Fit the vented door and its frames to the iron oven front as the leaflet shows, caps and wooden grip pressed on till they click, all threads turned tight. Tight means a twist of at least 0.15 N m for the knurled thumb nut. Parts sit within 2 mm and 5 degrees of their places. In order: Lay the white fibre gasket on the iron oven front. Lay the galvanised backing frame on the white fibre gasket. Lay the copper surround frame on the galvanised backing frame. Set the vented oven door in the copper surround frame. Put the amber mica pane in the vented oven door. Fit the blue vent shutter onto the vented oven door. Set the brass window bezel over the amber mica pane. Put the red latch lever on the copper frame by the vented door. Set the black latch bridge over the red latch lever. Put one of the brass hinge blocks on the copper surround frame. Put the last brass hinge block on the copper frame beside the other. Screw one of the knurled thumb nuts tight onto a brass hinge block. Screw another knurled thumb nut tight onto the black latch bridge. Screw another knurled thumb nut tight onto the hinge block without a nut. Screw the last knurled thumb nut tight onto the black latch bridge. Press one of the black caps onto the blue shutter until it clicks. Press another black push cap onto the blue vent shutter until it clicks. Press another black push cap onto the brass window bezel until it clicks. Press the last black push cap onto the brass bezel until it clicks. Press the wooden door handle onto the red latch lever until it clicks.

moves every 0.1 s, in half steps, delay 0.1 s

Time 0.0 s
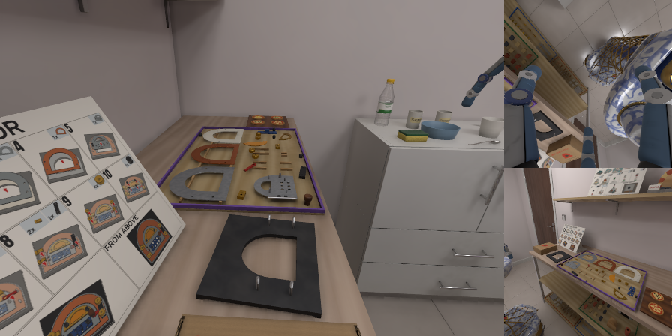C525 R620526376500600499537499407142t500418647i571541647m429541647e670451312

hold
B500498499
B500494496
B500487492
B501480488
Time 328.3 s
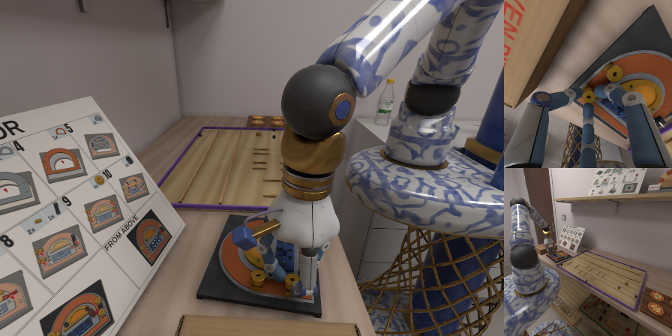C525 R515578321499600501470499595022t500482645i518510646m484510646e572470359

R500500500502376498500
R498498500500376500500t500499500
R500498502500376500500
R500498502502376500500
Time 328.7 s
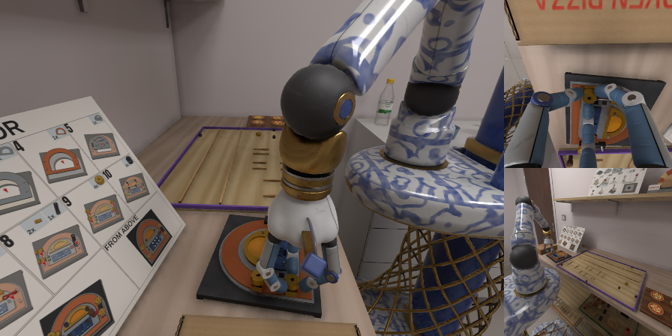C525 R515578321499600500407499536021t500483645i518509646m484510646e567468365

R498500500504376499500t500499501i500501500m499500500
R498500498504376499500
R500500500502376500500t500498501
R500500500502374500500m499501501
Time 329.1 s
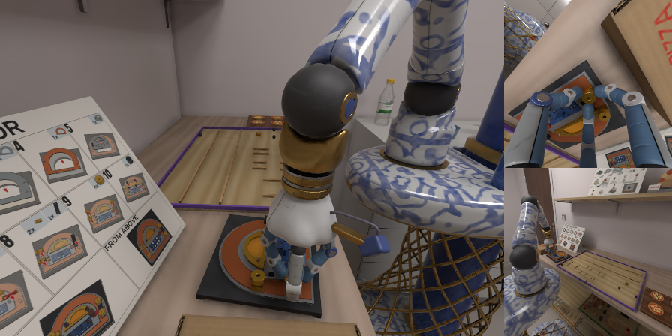C525 R515578321499600501413500451023t500481646i518510646m483510646e562468370

R500498500502374500500t500498501m499501501
R500500500504376499500
R500500500504376499500i501501500m499500500
R500500500504376499500t500499500
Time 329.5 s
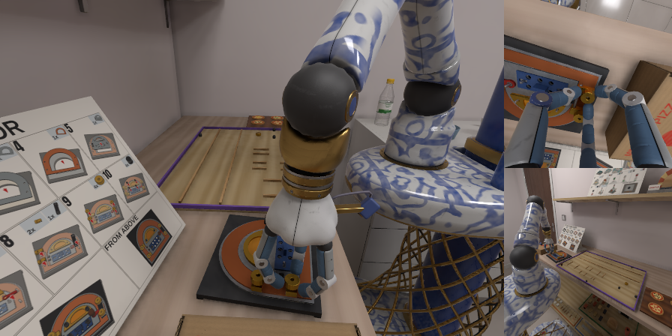C525 R515578321499600500484500401025t500479647i518510646m482511647e556468375

R498500500504376499500
R498500500504376499500
R500500500504376499500
R500500500504376499500
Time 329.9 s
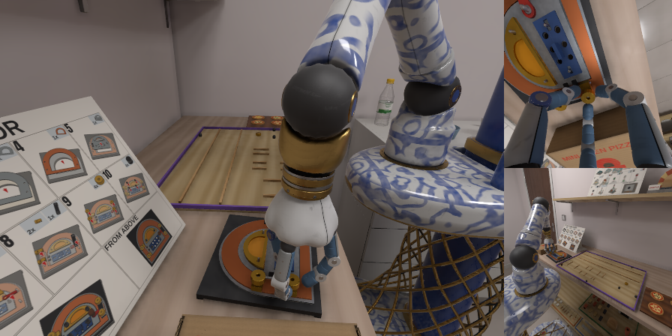C525 R515578321500600501567501426027t500479647i519511646m482511646e551470380

R500500500504376499500
R500500502504376499500
R500500502504376499500
R500500500504376497500
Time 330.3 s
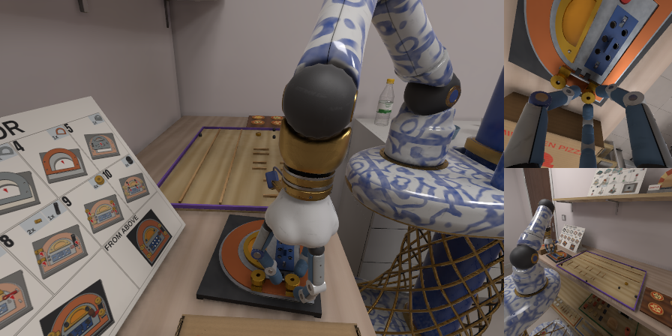C525 R515578321499600501600501506027t500479647i519511646m482511646e545473385

R498500500504388497500t500506500i496498500m505497500
R498500500502412500500t500510500i491495500m509495500
R500500500500444500500t500502499i497498499m503498499
R500500500500476500500t500503498i494497497m507496496
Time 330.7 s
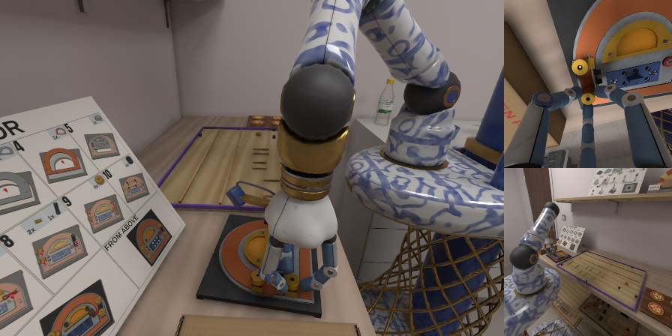C525 R515578321500600500571500570018t500484647i515509647m484509648e541476388

Rt500506495i491494494m511495493
Rt500505497i494496496m508497495
Ri494495496m509497496
R500498500500514500500m507497496
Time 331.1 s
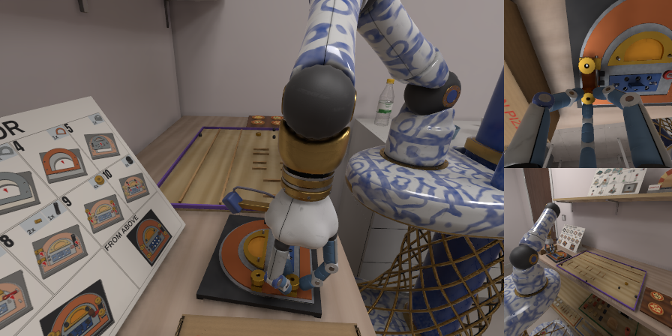C525 R515578321500600500567500574017t500484645i514509645m485508646e541476388

R500498500500536500500
R500498500498568500500i494496497
R500498502496598501500m507496497
R500498502496618501500m507495496e531478475
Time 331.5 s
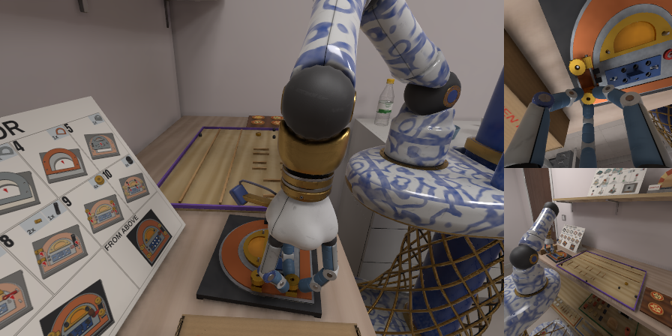C525 R515578321500600500593500538017t500484645i515507645m486509645e544474386

R500498502498624500500t500505498i491497496m508494496
R500496500498626500500t500507497i490496495m510493495
R502496500496624501500m510493494
R502496502496624503500
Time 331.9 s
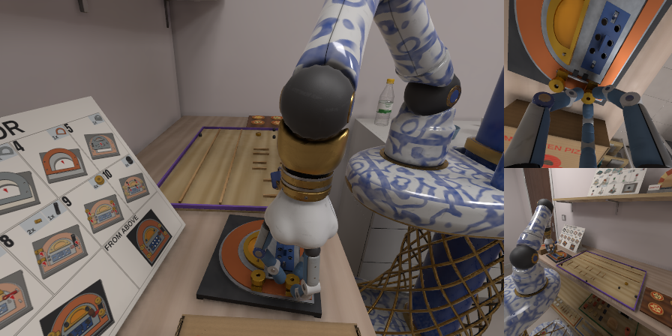C525 R515578321500600500587500451016t500484645i515507645m486508645e550470381

R502498502498622500500i490496495
R502496502498624500500
R502496502496626501500
R502496500496626501500
